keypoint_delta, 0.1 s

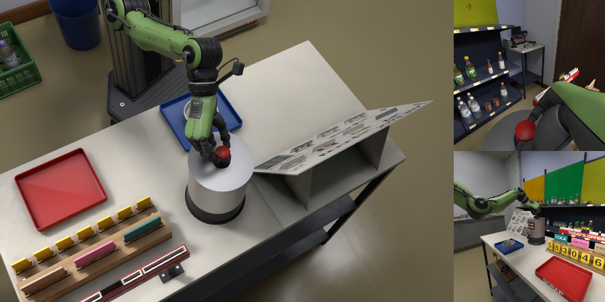R 72 945 505, 48 83 -27, -49 0 -87, 15, tips 15 26 124, 15 69 125, 6 43 73, -10 40 65. Base. Camera 2058, 8 88 47, 100 -9 0

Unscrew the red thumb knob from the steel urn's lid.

R500500500493500487507500513t501516496i502483495m500500496r500500496 B500500500
